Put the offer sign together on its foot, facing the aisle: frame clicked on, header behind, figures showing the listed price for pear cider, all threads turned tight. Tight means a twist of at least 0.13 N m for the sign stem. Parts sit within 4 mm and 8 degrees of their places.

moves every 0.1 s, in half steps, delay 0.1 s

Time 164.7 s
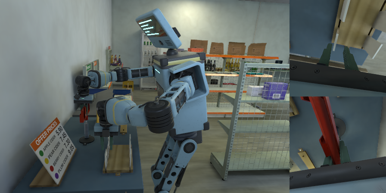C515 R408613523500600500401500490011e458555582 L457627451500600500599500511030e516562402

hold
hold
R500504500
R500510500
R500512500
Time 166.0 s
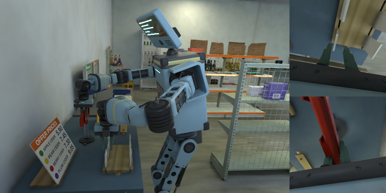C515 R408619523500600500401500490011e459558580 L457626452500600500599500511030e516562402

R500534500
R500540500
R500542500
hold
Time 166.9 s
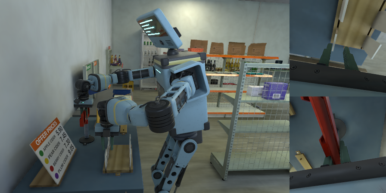C515 R408620523500600500401500490011e459559579 L458627452500600500599500511030e516562402

R500510500
R500502500
R501498498
R501494498
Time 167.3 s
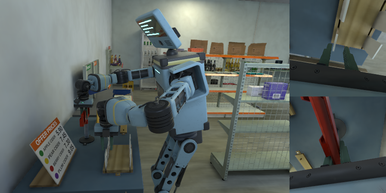C515 R408620523500600500401500490011e459559581 L457627452500600500599500511030e516562401

hold
hold
hold
hold
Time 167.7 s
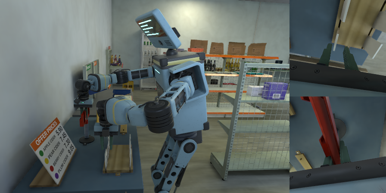C515 R408620523500600500401500490011e459559581 L457626451499600500599501511030e516562401

R500496500500500500517 L499516504501502498492
R500494500 L495530506
R502492501 L495544506e487512510
R500480503 L496550505
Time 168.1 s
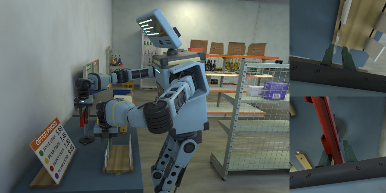C515 R408618523500600500401500490028e459558581 L456630452500600500599500510022e515563402

R500446503 L497538503
R503420505500500500506 L502522501500500500478
R504422527
R504440555
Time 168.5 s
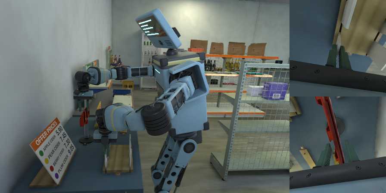C515 R408604524499600500401499489034e457552583 L456637453500600500599500510004e513565404

R505468582 L500496500
R507490599 L500486500
R509502606 L499460502
R509504606 L496434505
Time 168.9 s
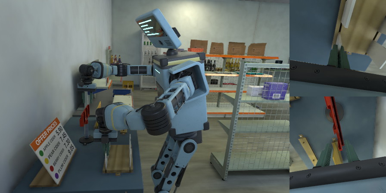C515 R409598543499600500401499490034e455549602 L456635453500600500599500510004e513565403

R509504606 L490418518
R509508606 L481414533501500498500
R506512606 L468422554504500498500
R506516603 L460434568506500499500e444482534
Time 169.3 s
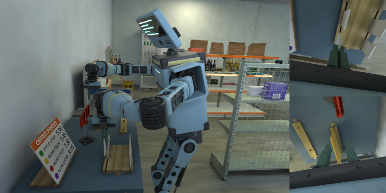C515 R410599567499600500401499490034e459551624 L453616458500600501599500510004e510560404

R507516604 L457440574507500501500e440480541
R509516603500498500500 L456442575507500501500
R508526597 L456444575507500501500
R507536583 L456444575507500501500
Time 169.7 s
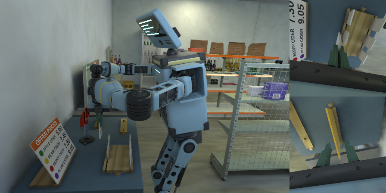C515 R412603589499600500401499489034e467552641 L443603475500600506599499510004e497556413

R504536552 L456442575506500502500
R502532520 L456442575506502502500
R500518503 L457444574507502501500
R500506500 L456444573507500501500
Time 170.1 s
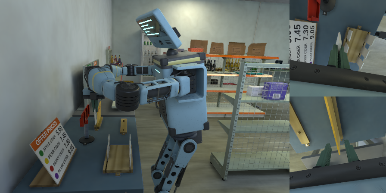C515 R413610599500600500401500489034e472555649 L434590491499599511600500509004e485552426

L444450568506500502500e459466572
L433462559504500501500
L430482535
L436500512
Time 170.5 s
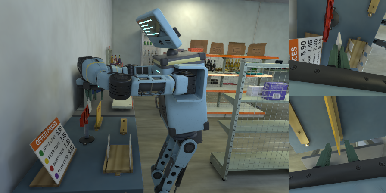C515 R412610599499600500401499489034e472555649 L421580505500599515600499509004e475545442

L454508499
L477508497
L491504498
L498502499
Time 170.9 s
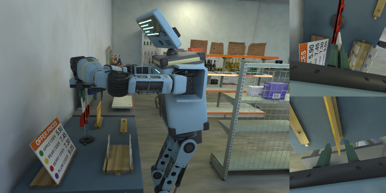C515 R412610599499600500401499489034e472556649 L412581505499599515600499509004e472544450

hold
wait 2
L497500503502498501500
L496500507502496501500
L498512506
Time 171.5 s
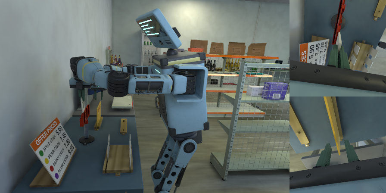C515 R412610599499600500401499489034e472556649 L412581506498599516599500510004e472544450

L499524502
L495520496
L494506492
L496500492
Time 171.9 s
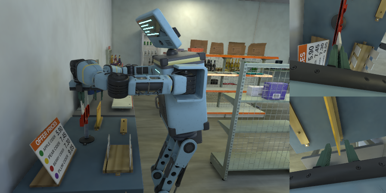C515 R412610599499600500401499489034e472556649 L411584506498599516599500511004e472546451

L499502492496500499500
L498506499489500501500
L498508506484500500500
L498512509480500499500
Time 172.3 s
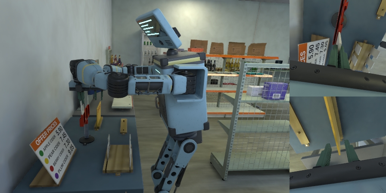C515 R412610599499600500401499489034e472555649 L411585505499599511599500511004e472546452

L500516510480500499500
L501524506
L500528503
L502536501
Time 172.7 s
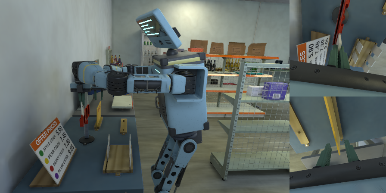C515 R412610599499600500401499489034e472556649 L411589507500600501599500511004e470545458

L502540501e501514498
L502538501e501512498
L500532500e500514500
L500526500
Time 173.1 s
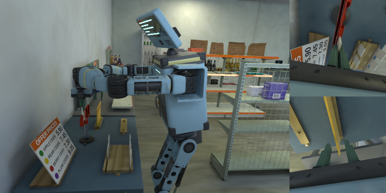C515 R412610599499600500401499489034e472555649 L411598507500600501599500511004e471549458

L500516500
L500508500
hold
hold
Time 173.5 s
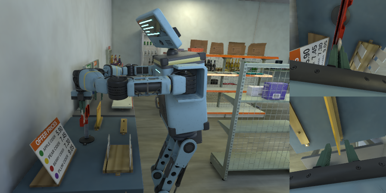C515 R413610599499600500401499489034e472555649 L411600507500600501599500511004e471551458

hold
L500506500500500500518
hold
hold
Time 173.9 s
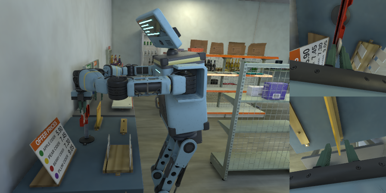C515 R413611599500600500401500489034e472556649 L411601507500600500599500511018e471551458

hold
L502496501
L500484500
L501466498500500500508
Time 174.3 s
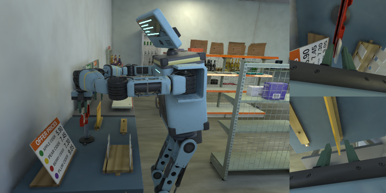C515 R412610599499600500401499489034e472555649 L411600507500600501599500511022e471551457

L512448495
L530442489503500500500
L559470479
L581506471503500500500e526512415
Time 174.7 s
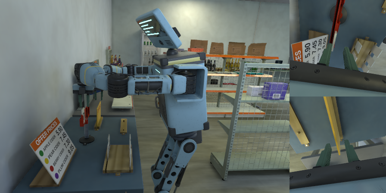C515 R412610599499600500401499489034e472555649 L416590506499600502599500511030e471547454

L584538468504500498500
L575558471504500498500
L567570478504500498500
L559578481504500498500
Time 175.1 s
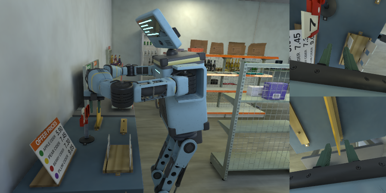C515 R412610599499600500401499489034e472556649 L433599499499600504599500511030e478552436

L558582480503500500500
L556580479504500501500
L555576480e536534462
L550570484503500500500e533528470
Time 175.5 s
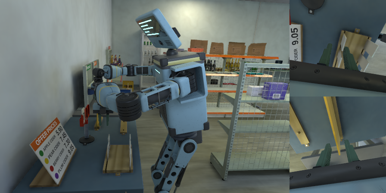C515 R412610599499600500401499489034e472556649 L446617495499600507599500511030e486562426

L536550488
L522532492501500498500
L508514496
L501504498
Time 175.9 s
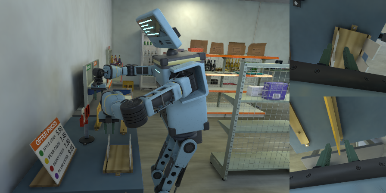C515 R412610599499600500401499489034e472556649 L453627493499600508599500511030e492567421

hold
hold
L497512503500502500492
L495526506
L496540505
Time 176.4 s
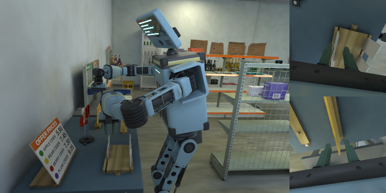C515 R412610599499600500401499489034e472556649 L453628493499600508599500511027e492568421

L497546503
L499536502
L499518502502500501500
L500508500
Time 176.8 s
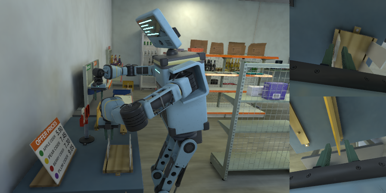C515 R412610599499600500401499489034e472556649 L452636494500600508599500510022e492572423

hold
hold
L500498500500500500478
hold
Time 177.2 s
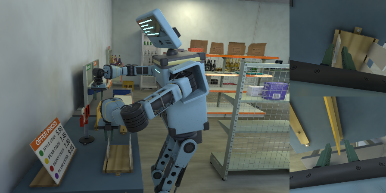C515 R412610599499600500401499489034e472556649 L452637494499600509599500510022e493573423

hold
hold
hold
L500494500
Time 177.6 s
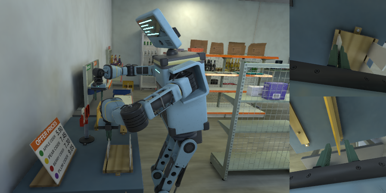C515 R412610599499600500401499489034e472556649 L452637494499600509599500510004e493573423

L500484500
L499460502
L497436503
L488418511
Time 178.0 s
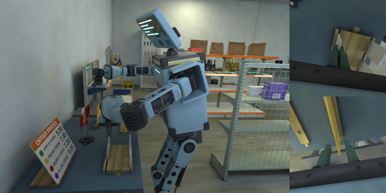C515 R412610599499600500401499489034e472556649 L452631494499600509599500510004e492571423

L477410522503500500500e473456514
L467416537506500499500
L458422548507500501500
L451426553507500501500
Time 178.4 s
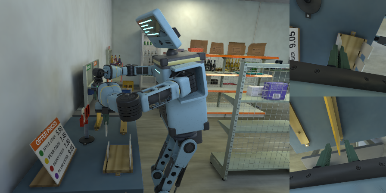C515 R412610599499600500401499489034e472556649 L446612500499599512599500510004e487562425

L449428556507500501500
L449430556509500502500
L450430555509498502500
L450428555509498502500
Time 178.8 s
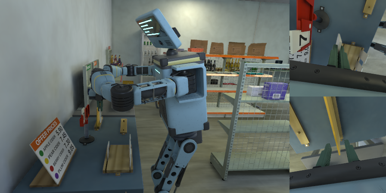C515 R412610599499600500401499489034e472556649 L435596512498598518599500510004e478556437

L447432555507500501500
L437440549507500501500
L429454540506500502500e481462567
L428478521
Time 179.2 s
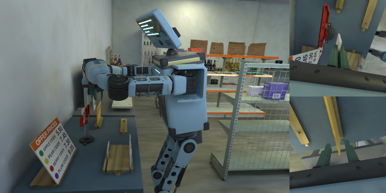C515 R412610599499600500401499489034e472556649 L422581523498597523599499511004e472549451

L437498505502500501500
L457508499
L477506497
L490502497
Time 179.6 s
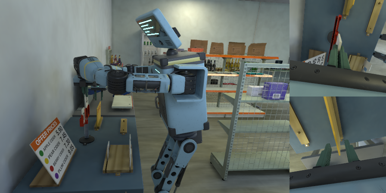C515 R412611599500600500401500489034e472556649 L410580525498597525599499510004e469545462

L498502499
hold
hold
L500514500
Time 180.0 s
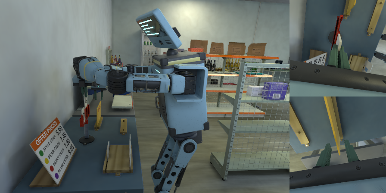C515 R412610599499600500401499489034e472556649 L410581525498597525599500510004e469544463

L501526498
L498522496
L495506493
L496502492497498500500
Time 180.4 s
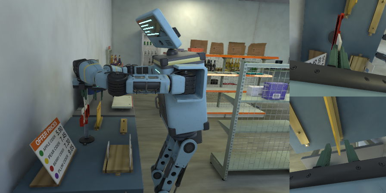C515 R412610599499600500401499489034e472556649 L409584524498597525599500510004e469547462

L499502492494498501500
L498504499490500500500
L499508504484500500500
L498514509480500499500
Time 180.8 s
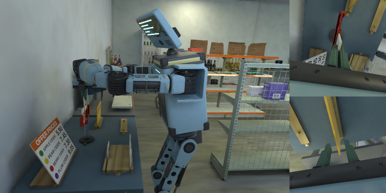C515 R412610599499600500401499489034e472556649 L409585524498598520599500511004e469546464

L498516509480500499500
L501522506487500500500
L502528501
L503536500
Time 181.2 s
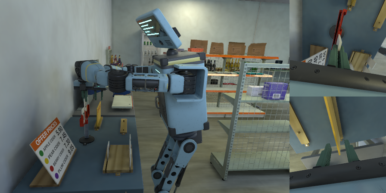C515 R412610599499600500401499489034e472556649 L409589526499600509599500511004e469545471

L502538501
L502538501
L500534500
L500526500
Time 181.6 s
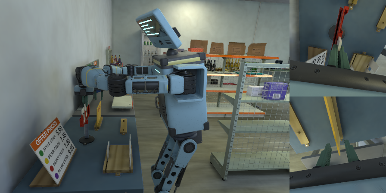C515 R412610599499600500401499489034e472556649 L409598526499600509599500511004e469550471

L500516500e501502498
L500506500
L500504500
hold
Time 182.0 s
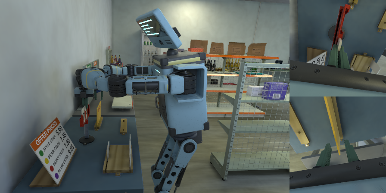C515 R413610599499600500401499489034e472555649 L409600526499600509599500511004e469551471

hold
L500504500500500500518
hold
hold
hold
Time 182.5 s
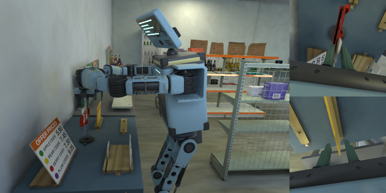C515 R413611599500600500401500489034e472556649 L409601525499600509599500511022e469551471

L500494500
L500484500
L501468498500500500508
L516450490502500501500
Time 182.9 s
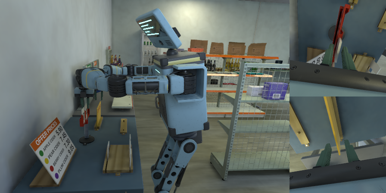C515 R412610599499600500401499489034e472556649 L409599525499600509599500511022e469551470

L533442478503500500500
L555464462506500499500
L573496449506500499500e521512393
L583518444508500499500e529522389
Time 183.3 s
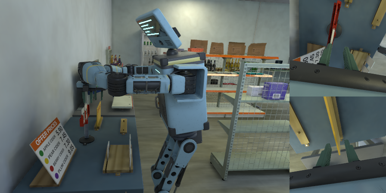C515 R412610599499600500401499489034e472555649 L417589521498599511599501511030e470548459

L584528445508500499500
L580536447508500499500
L579546448508500499500
L579550448508500499500
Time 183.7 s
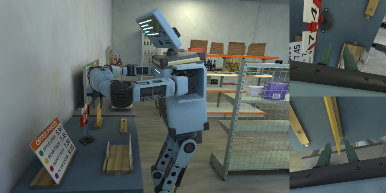C515 R412610599499600500401499489034e472556649 L435595509497598517599501511030e478554436

L580550447507500498500
L579548448507500498500
L577548450508500499500
L577548450508500499500
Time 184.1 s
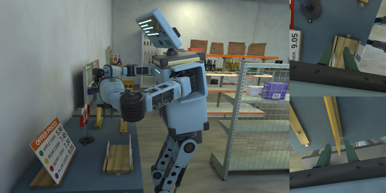C515 R412610599499600500401499489034e472556649 L452606497497597523599501511030e492561418

L576548449508500499500
L576548449508500499500e588502440
L575546450507502501500
L573544452507500501500
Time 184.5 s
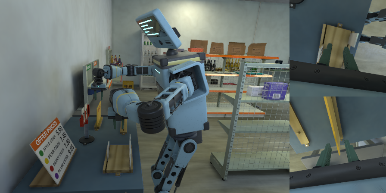C515 R412610599499600500401499489034e472556649 L469616486496596529599500512030e512564404

L569542453506500499500
L552532465506500499500
L533520478
L515510489
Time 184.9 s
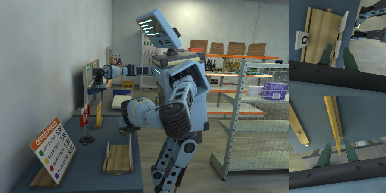C515 R413610599499600500401499489034e472556649 L484625477496594534599500511030e530562396

hold
hold
L496512502500502500492
L490526502
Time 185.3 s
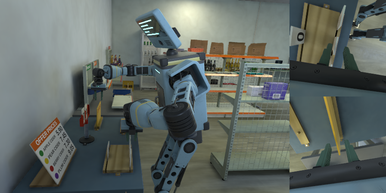C515 R412610599499600500401499489034e472556649 L486627475496594534599500511030e533561395

L490540502
L493546502
L497534500
L500518500
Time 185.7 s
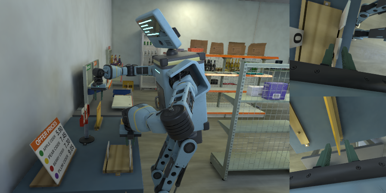C515 R412610599499600500401499489034e472556649 L484635476496594534599500511022e531565397

L500506500
L500502500
hold
L500500500500500500478
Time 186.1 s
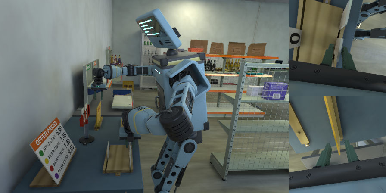C515 R412610599499600500401499489034e472556649 L484637476496594534599500511022e531566397

hold
hold
hold
L500496500
